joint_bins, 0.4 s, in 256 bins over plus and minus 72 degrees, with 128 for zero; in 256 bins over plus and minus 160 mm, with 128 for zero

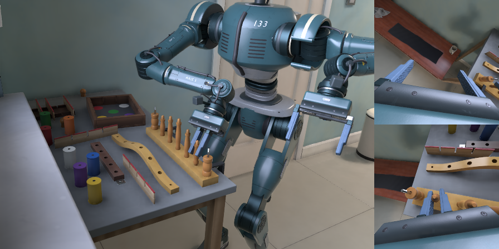R joints 69 5 -97 102 29 -92 -82, 445 66 75, 64 2 -77, 3 -100 0, 15. L joints 71 100 -74 135 60 -58 -129, 404 391 205, 63 6 -78, 9 -100 -1, 110. Torso joints 359. Base. Camera 1214 629 586, -72 -56 -41, -63 77 5

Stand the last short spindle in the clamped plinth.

125 127 125 124 125 131 129 0 128 128 128 127 128 128 128 255 128 128 128 128
